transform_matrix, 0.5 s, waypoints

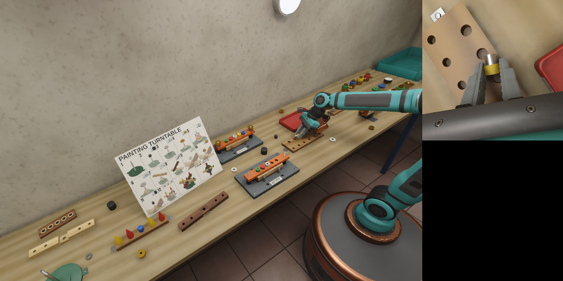R 207 455 31, -24 42 -88, 87 49 0, 20. Base. Camera -840 478 840, 69 34 -64, 36 -93 -11
matrix: -0.430 0.871 -0.236 0.207 0.765 0.490 0.418 0.455 0.480 -0.001 -0.877 0.031; gripper: 0.020
base: 0.000 0.000 0.000

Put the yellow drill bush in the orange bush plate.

matrix: -0.466 0.858 -0.216 0.203 0.759 0.513 0.401 0.453 0.454 0.023 -0.891 0.053; gripper: 0.000
